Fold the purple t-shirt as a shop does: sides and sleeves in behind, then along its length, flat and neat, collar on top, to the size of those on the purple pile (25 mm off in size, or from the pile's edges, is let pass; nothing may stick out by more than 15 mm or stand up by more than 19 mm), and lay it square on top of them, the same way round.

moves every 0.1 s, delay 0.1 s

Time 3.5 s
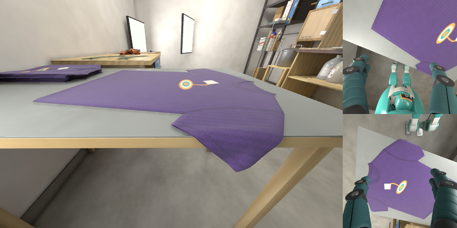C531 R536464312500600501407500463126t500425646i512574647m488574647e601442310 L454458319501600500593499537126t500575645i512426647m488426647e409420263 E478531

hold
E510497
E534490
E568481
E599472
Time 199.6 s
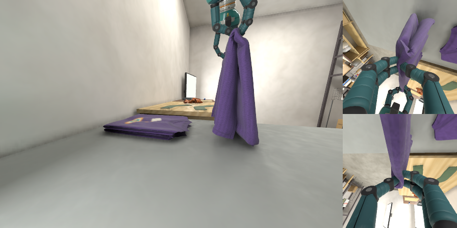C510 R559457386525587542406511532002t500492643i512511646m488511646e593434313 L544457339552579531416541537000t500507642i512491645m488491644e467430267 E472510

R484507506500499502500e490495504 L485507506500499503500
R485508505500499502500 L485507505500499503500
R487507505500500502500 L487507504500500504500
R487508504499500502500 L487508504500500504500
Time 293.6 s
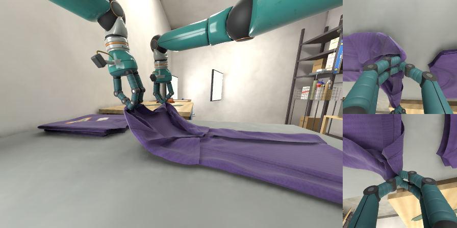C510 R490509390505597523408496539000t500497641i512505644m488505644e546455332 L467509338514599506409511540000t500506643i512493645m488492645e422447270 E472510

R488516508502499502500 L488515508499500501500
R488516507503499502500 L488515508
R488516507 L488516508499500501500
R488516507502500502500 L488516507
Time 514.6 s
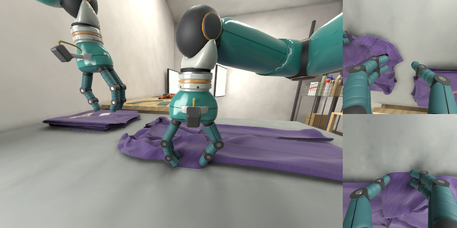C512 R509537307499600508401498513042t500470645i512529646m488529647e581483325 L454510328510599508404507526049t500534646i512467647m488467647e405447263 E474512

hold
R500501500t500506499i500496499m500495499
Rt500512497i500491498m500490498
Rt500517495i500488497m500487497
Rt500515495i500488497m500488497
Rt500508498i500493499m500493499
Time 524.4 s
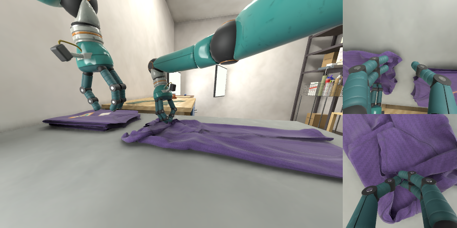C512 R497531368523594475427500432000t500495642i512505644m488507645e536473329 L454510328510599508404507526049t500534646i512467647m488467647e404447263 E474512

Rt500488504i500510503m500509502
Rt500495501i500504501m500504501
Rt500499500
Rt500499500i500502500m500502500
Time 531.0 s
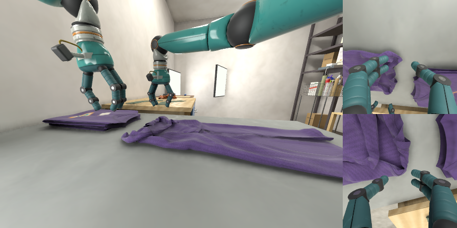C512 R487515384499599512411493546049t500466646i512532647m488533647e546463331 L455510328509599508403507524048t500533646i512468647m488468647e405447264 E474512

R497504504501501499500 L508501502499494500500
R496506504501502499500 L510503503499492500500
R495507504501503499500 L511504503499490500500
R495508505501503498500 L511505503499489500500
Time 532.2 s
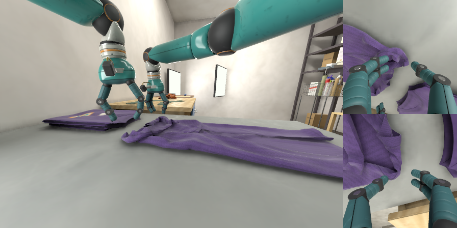C512 R482525389507598516416497555049t500466646i512532647m488533647e532468328 L466519331508600505403509479048t500533646i512468647m488468647e416450271 E474512

R498510500501502499500 L504515501498489500500
R500511500501501499500 L504515501498488499500
R500511500 L503515501499488499500
R499511500 L501516500499490500500e504505503
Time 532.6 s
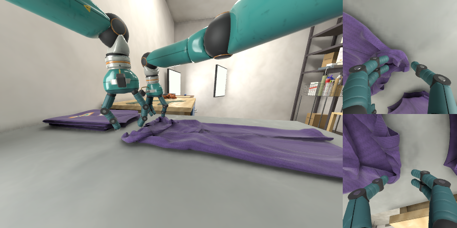C512 R482529389509598517418498557049t500466646i512532647m488533647e531470328 L468525332508600504408509462048t500533646i512468647m488468647e418453272 E474512

R500510500 L500517500499494500500e503505502
R501510500 L500517500
R500508500 L500515500
R499507500 L500512500
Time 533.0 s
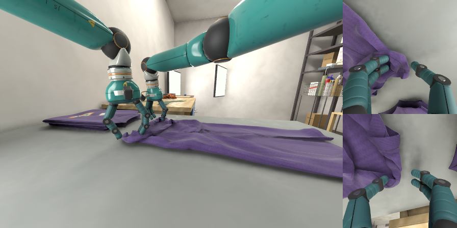C512 R482534389510598517418498557049t500466646i512532647m488533647e531472328 L468532332508600503411508455048t500533646i512468647m488468647e419456273 E474512

R500504500 L500508500
R501503500t500501500i500498500m500499500 L500506500t500498500i500501500m500501500
R501501500t500504499i500496499m500496499 Lt500495499i500504499m500504499
R501501499t500503500i500497500m500497500 Lt500497500i500503500m500503500
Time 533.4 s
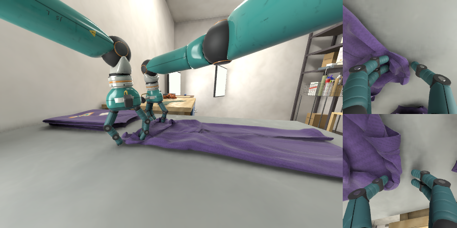C512 R482535389510598517418498557049t500467646i512532647m488532647e531473328 L468535332508600504411509455047t500532646i512468647m488468647e419458273 E474512

R502501499t500507499i500494499m500495499 Lt500494498i500505499m500505499
R502501499t500502500i500498500m500497500 Lt500498500i500503500m500503500
R502500499t500505499i500495499m500496499 Lt500495499i500503499m500504499
R502500499t500511498i500491498m500491499 Lt500488497i500509498m500509498
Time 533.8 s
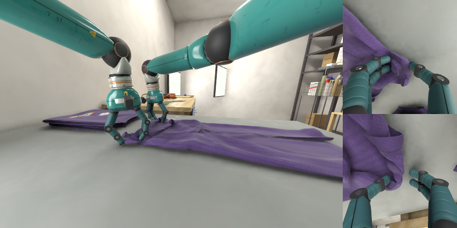C512 R483535389510598517418498557039t500471645i512527646m488528646e532473328 L468535332508600504411509455038t500527645i512472646m488473646e419458273 E474512

R502501499t500502500i500498500m500498500 Lt500479493i500516496m500516496
R502500499t500508498i500493499m500493499 Lt500475489i500521494m500520494
R502500499t500498501i500501501m500501501 Lt500482493
R502500498t500504500i500496500m500496500 Lt500494499i500508499m500507499
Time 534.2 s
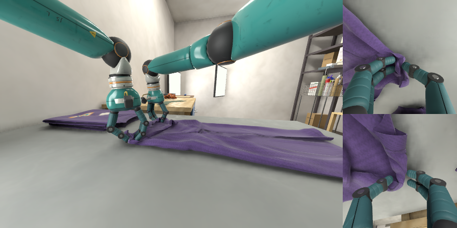C512 R483535388510598517418498557029t500477644i512522646m488523646e534473329 L468535332508600504411509455006t500509639i512485643m488486643e419458273 E474512

Rt500511497i500491498m500491498 Lt500501503i500501501m500502501
R501500499t500520492i500484494m500484494 Lt500503503i500500501m500501501
R502500499t500522491i500483494m500483494 Lt500505503i500499501m500499501
R502500499t500513495m500488496e503496501 Lt500508504i500496502m500496502
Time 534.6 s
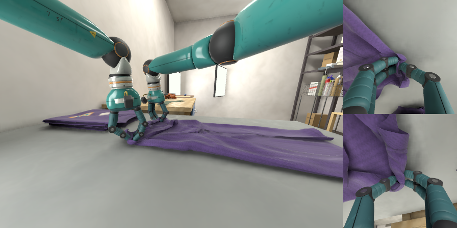C512 R484535388510598517418498557003t500492640i512511643m488511643e536473329 L468535332508600504411508455003t500508641i512488643m488488644e419458273 E474512

R502500499t500505499i500494499m500494499 Lt500510504i500495503m500494503
R502500498t500504500i500495500m500495500 Lt500506503i500495502
R502500498t500503500i500496500 Lt500499500i500500501m500500501
R502500499t500506498i500494498m500493498 Lt500492497i500505498m500506498
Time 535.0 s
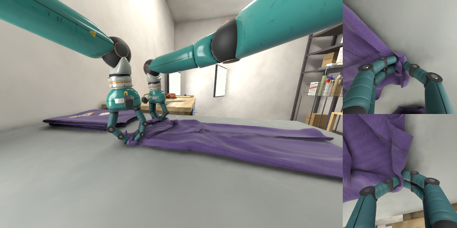C512 R485535387510598517418498557000t500493641i512509644m488511644e537472330 L468535332508600504411508455016t500517645i512484646m488484646e419458273 E474512

R502500499t500506498 Lt500484493i500511496m500512495
R502500499t500509497i500492497m500491497 Lt500478489i500517493m500518492
R502500499t500518490i500484493m500483493 Lt500476486i500520491m500520490
R502500498t500523486i500480490m500479490 Lt500477486i500519491m500519491
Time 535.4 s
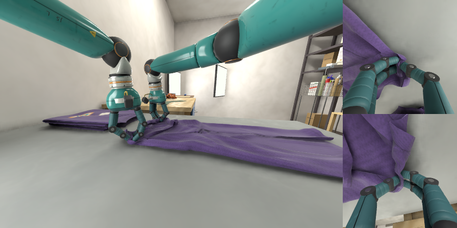C512 R486535387509598517418498557000t500493642i512509644m488510645e538472330 L468535332508600504411509455000t500507641i512490644m488490644e419458273 E474512

Rt500523485i500479489m500478489 Li500520491m500520491
hold
Rt500523485 Lt500477486
Li500520490m500520490
hold
Lm500521490
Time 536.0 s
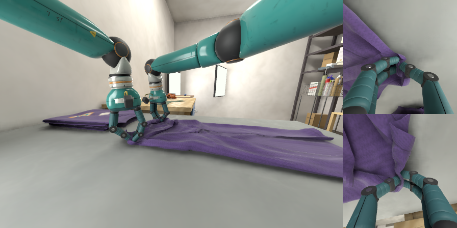C512 R486535386510598517418498557000t500494642i512508644m488510645e539472330 L468535332508600504411509455000t500506642i512491644m488491645e419458273 E474512

Li500521490
hold
Lt500476485
hold
R499498500 L499498500500501501500m500521489
R498496501500499501500 L498496500500502501500
R497494501500499502500 L498494500500504502500
R497492501500498502500 L497491500501505502500
R496489501501497503500 L497489500501506503500
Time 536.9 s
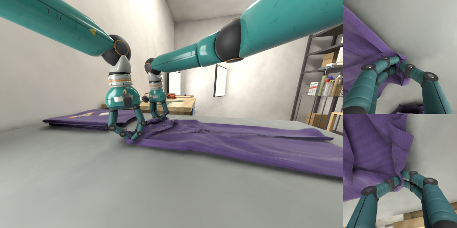C512 R485533386508598517417497556000t500494641i512508644m488510645e539471330 L467533332506600504409507459000t500506642i512491645m488491645e419456273 E474512

R495487501501497504500 L495487500501507504500
R494485501501496504500 L496486500500508504500
R494484501500495504500 L496484500500509504500
R495483501500495504500 L496483500501511505500
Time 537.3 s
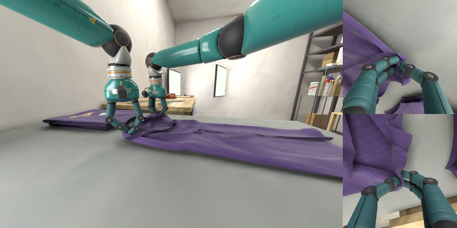C512 R483527387502598519415492551000t500494641i512508644m488509645e541468330 L465528332501600504405502469000t500506642i512491645m488491645e419452273 E474512

R496483501500496504500 L496482500501511506500
R496483500500495505500 L496482499501511506500
R496483500500495505500 L497483499501512506500
R497484501500495504500 L497484500501512507500
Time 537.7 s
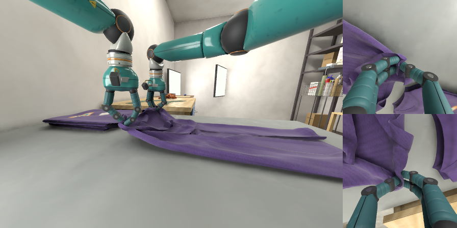C512 R481521387495598518412487546000t500494641i512508644m488509645e543466331 L464521331495600506402496483000t500506642i512491645m488491645e420448272 E474512

R498485501500495504500 L499485500500511507500
R500487500500496504500 L501488499500511506500
R505489498499496504500 L505489498501510505500
R511490497498495504500 L511490496501509505500
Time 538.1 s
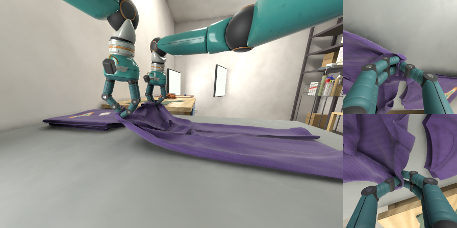C512 R480514387487598518410481539000t500494641i512508644m488509645e548464331 L463514331486599509401485502000t500506642i512491645m488491645e423443271 E474512

R519492495498495503500e526494500 L519491494501508505500
R524493493499496503500 L524493493501507505500
R526495493499496503500 L526495492502507504500
R527497493498496503500 L527497492502507504500
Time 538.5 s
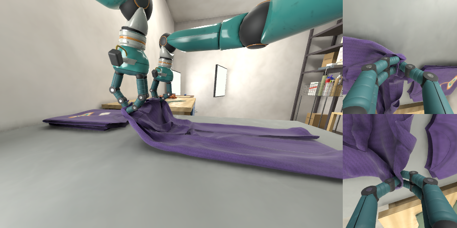C512 R488510384481597515409477533000t500494641i512508644m488509645e560462331 L471511329480597513403478513000t500506642i512491644m488491645e430440272 E474512

R526499493498497502500 L526499493501505503500
R526499493499498502500 L526500493501504501500
R525500493499499502500 L526500493501503500500
R526500493499499501500 L526499492502503501500
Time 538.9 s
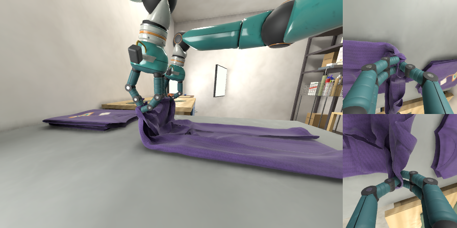C512 R500510381477596513408474530000t500494641i512508644m488509645e573462328 L482510326478596516405475520000t500506642i512491644m488491644e438439273 E474512

R527500492498499501500 L527500492502502501500
R528500492498498501500 L528500492501502501500
R528500493499498501500 L527500492501502500500
R527501493499499501500 L527500492501502500500
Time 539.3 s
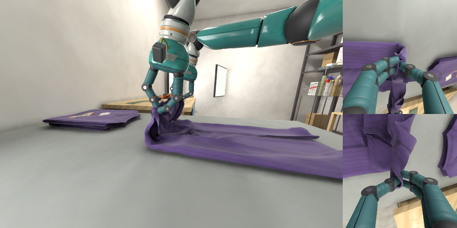C512 R511510378475596510408473528000t500494641i512508644m488509645e585462324 L494510322477595519406473522000t500506642i512491644m488491644e446438274 E474512

R526500493499499500500 L526500493501502499500
R527500493 L527500493501502499500
R527500493499499499500 L526500493501502498500
R526500493498499499500e518493487 L526501492
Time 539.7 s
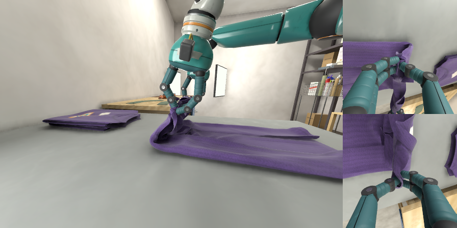C512 R521510375475596510408473528000t500494641i512508644m488509645e592461321 L504510320478595521407473524000t500506642i512491644m488491644e453438274 E474512

R524500494499498499500e515492489 L524501493501501499500
R522501494499499499500 L523501494501501499500
R520502494499499499500 L520501495501501498500
R517499496 L517499495
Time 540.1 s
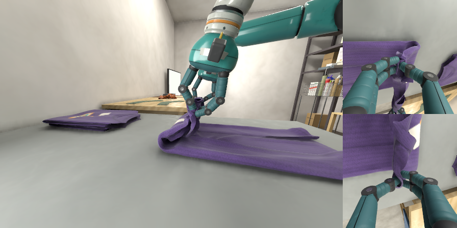C512 R533511372476597507407475526000t500494641i512508644m488509645e601458315 L516511317480595523407475525000t500506642i512491644m488491644e462439273 E474512

R513500497 L512500496500501499500
R510501497499499499500 L510500497
R507500498 L507500499
R504500499 L504500499
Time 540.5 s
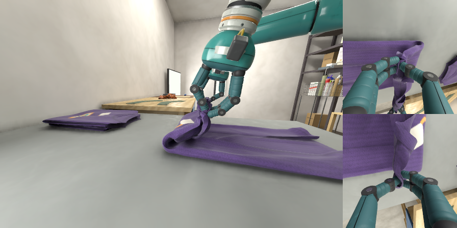C512 R538511371477597506406476525000t500494641i512508644m488509645e603457313 L521511315482596523407476526000t500506642i512491644m488491644e465440273 E474512

hold
hold
hold
hold
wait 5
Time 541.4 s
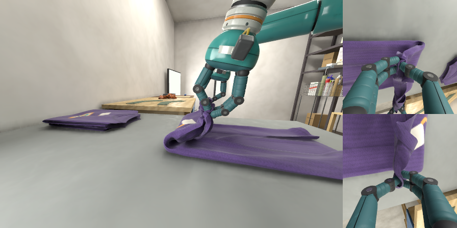C512 R539511371477597506406476525000t500494641i512508644m488509645e603457313 L522511315482596523407476526000t500506642i512491644m488491644e465440273 E474512

B499499500
B496495500
L501500500 B490489500
B484483499
B479477499
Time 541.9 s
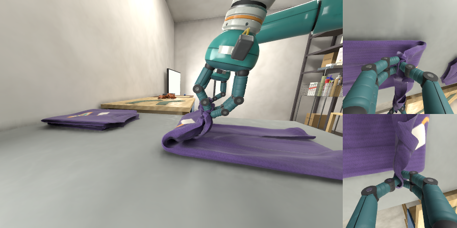C512 R539511371477597506406476525000t500494641i512508644m488509645e604457312 L522511315482596523407476526000t500506642i512491645m488491644e466440273 E474512

B475471499
B472468499
B470466499
B469465499
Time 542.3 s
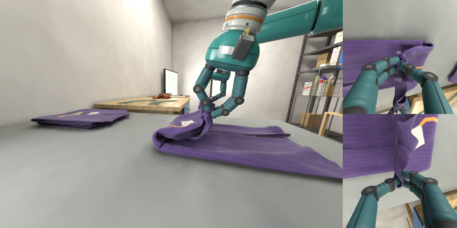C512 R539511371477597506406476525000t500494641i512508644m488509645e603457312 L522511315482596523407476526000t500506642i512491645m488491644e465440273 E474512

B469466499
B472468498
B475472498
B479477499
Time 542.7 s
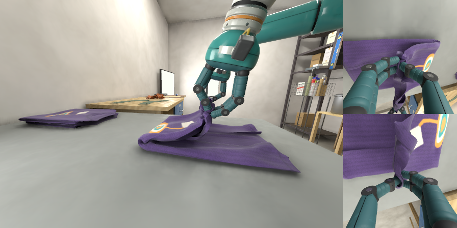C512 R539511371477597506406476525000t500494641i512508644m488509645e601457313 L522511315482596523407476526000t500506642i512491645m488491644e463440273 E474512

B484482500
B491489500
R499500501 B496496500
hold
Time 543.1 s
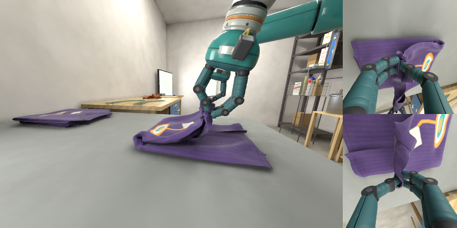C512 R539511371477597506406476525000t500494641i512508644m488509645e603457312 L522511315482596523407476526000t500506642i512491645m488491644e465440273 E474512

hold
hold
hold
hold
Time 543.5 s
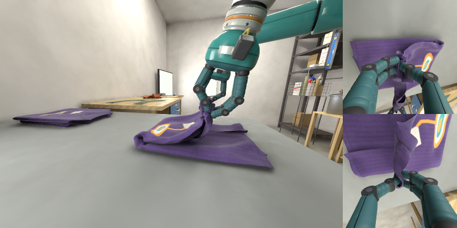C512 R539511371477597506406476525000t500494641i512508644m488509645e603457312 L522511315482596523407476526000t500506642i512491645m488491644e465440273 E474512

hold
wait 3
R502500499 L501500500
R504500499500499501500 L503500499501501501500
R507500498501499503500 L507500497
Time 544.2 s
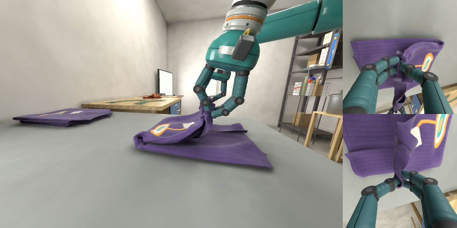C512 R540511370476597506406476525000t500494641i512508644m488509645e604457312 L522511315482595524407475527000t500506642i512491645m488491644e466440273 E474512

R511500497501499504500 L511500496502502502500
R515500495501498504500 L514500496503502503500
R517501495501497505500 L517501495503503504500
R519502494501497506500 L518501494503503503500
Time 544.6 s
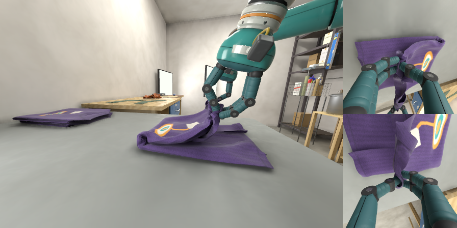C512 R545511369470595507407469522000t500494641i512508644m488509645e609454307 L528511313478594528409471529000t500506642i512491644m488491644e473440271 E474512

R520501495501497507500 L518501493503503503500
R519501495501497507500 L517501494504503504500
R518502494501497506500 L517502494503504504500
R518503494501497503500 L517502494502505501500
